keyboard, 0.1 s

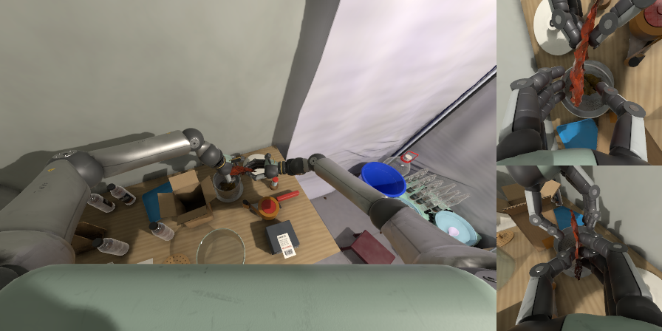R 2 661 437, -93 34 13, 14 0 99, 0, tips 0 -10 144, 23 7 147, 0 5 146, -23 8 147. L -76 663 436, 26 92 30, 9 28 -95, 49, tips 0 36 145, 23 -30 146, 0 -30 147, -23 -30 147. Base. Head 0 54. Camera 849, 0 82 58, 100 0 0

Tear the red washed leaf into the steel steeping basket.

R> a2 w1 i2 L> a1 r1 w1 k1 e1 x7 thumb 0 2 0
